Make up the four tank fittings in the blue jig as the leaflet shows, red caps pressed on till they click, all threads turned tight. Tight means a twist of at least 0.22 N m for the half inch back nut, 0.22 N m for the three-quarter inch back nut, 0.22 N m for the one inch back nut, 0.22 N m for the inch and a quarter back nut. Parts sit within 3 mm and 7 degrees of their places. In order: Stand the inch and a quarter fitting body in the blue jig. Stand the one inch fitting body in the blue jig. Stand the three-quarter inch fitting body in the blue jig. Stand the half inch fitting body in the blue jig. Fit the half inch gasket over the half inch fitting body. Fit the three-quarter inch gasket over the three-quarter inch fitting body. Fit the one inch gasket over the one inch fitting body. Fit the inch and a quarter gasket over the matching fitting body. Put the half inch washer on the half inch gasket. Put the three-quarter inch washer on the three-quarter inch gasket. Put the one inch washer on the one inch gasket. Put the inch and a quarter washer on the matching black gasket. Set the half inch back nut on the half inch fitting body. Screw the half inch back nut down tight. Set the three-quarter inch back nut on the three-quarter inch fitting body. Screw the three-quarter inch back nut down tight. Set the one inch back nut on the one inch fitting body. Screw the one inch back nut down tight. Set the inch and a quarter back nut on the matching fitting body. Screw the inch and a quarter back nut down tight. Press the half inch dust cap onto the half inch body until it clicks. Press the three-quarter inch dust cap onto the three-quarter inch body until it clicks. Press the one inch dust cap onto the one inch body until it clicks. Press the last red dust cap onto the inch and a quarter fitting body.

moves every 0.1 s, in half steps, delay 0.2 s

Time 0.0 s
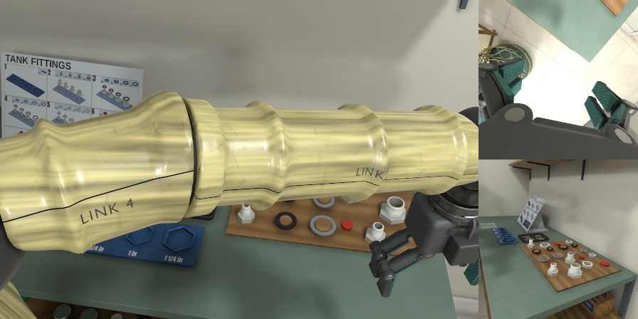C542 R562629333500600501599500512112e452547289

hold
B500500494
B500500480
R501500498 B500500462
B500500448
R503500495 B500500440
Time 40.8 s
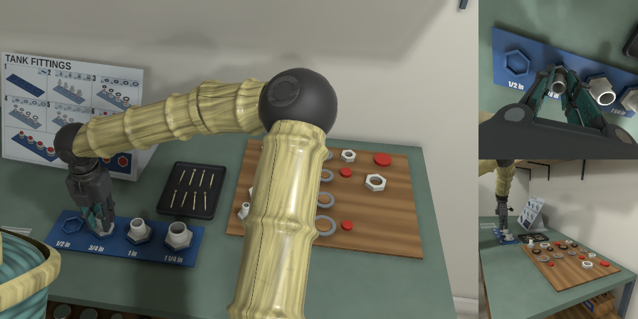C542 R418700421500600500598500483023e521594383

R500506500500500500515e501508504
R500502500e501504502
hold
hold
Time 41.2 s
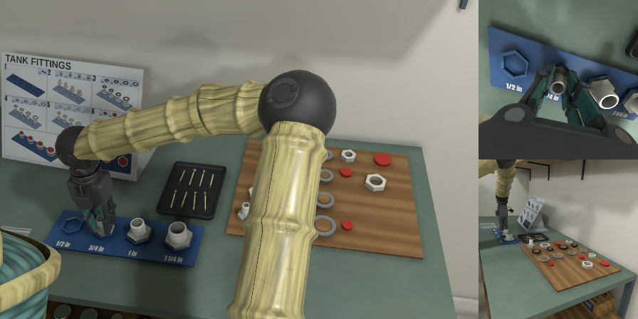C542 R418702421500600500598500483031e521596383

hold
hold
R500488500
R500472500
R508452499e516480484
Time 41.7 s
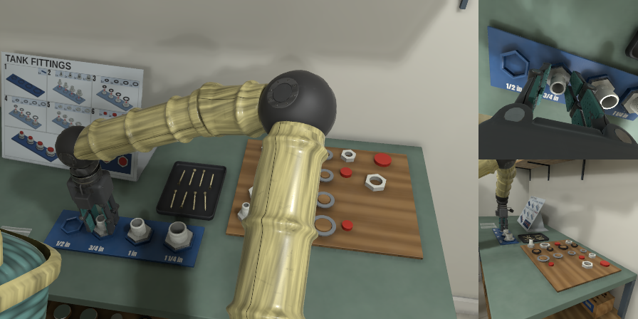C542 R418702421500600500598500483038e521596383

R523440500e530478477
R557450506e555484470
R588470510e577494467
R605488510e590502467
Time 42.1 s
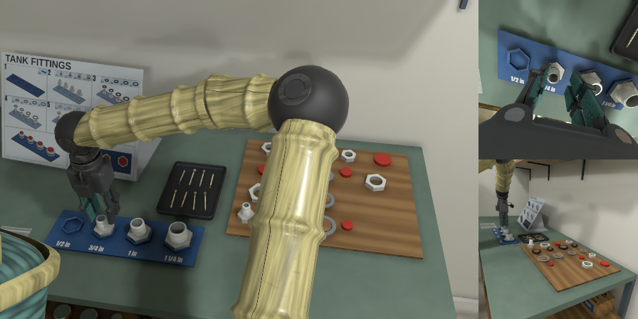C542 R422691421500600500598500483038e525592380

R610494511e591506464
R609496509e588510461
R609498509e585512458
R610498511501500497500e582512457
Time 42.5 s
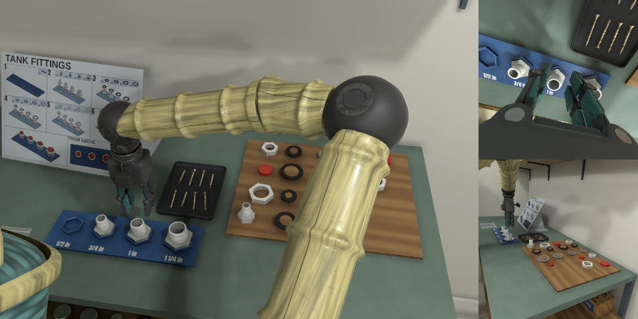C542 R444688423499600500598501483038e543592372

R610498511e580514456
R610498511e577518452
R610500511e574520451
R610504511e570522452
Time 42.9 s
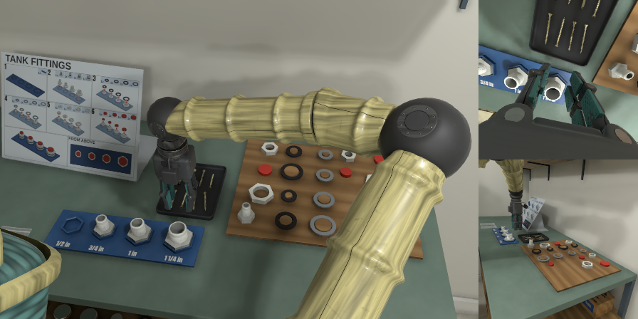C542 R468688425500600501598500483038e562595363

R605506510e564522453
R596510509e555522458
R581512508e545522465
R557512506
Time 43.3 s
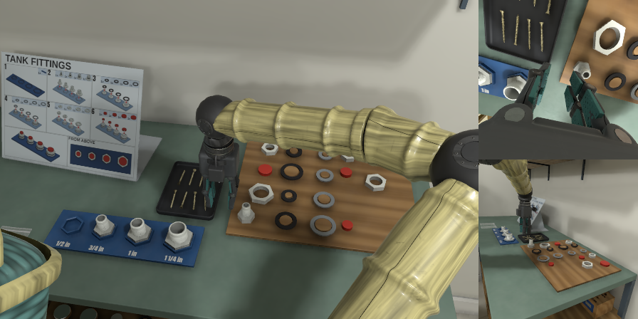C542 R492689427500600500598500483038e578600352

R533510503
R513504502
hold
hold
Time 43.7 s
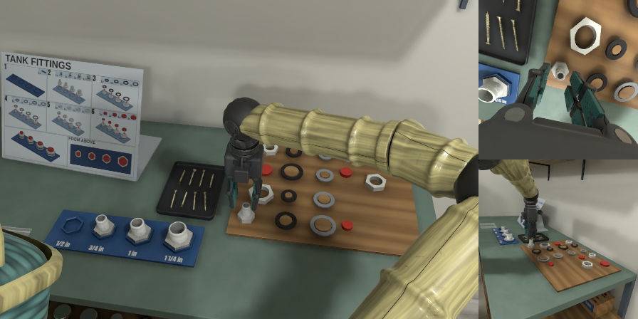C542 R503692428500600500598500483038e585604346

hold
hold
R500502500500512500500
R501504502500526500500
R501506502500540500500e496494501
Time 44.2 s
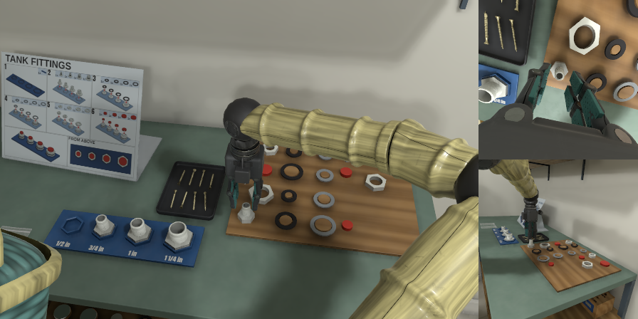C542 R503692428500600500598500482038e585604346

R501510502500546500500
R503528501500534500500
R501542502500518500500
R500542500e502518512
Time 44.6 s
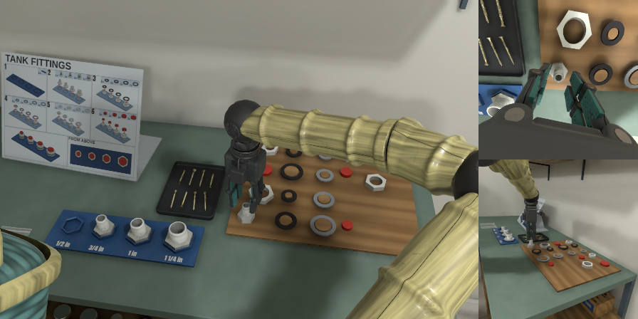C542 R504694429500600500589500454038e584602346

R500532500500500500475
R499518498
R497506499500500500500
hold
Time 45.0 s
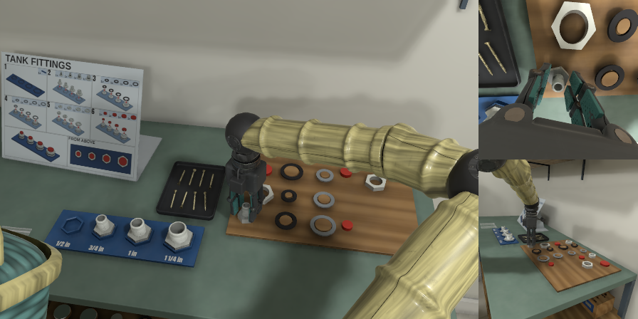C542 R504702429500600500587500450030e584604349

hold
hold
R500488500
R498474501
R491454499
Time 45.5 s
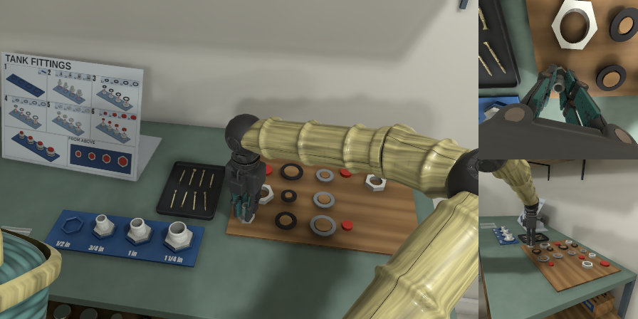C542 R504702429500600500587500450017e584605349

R478442497500498500500e493480492
R446452497500494500500e476478510
R416474495500492500500e454476533
R397486495500492500500e440476546
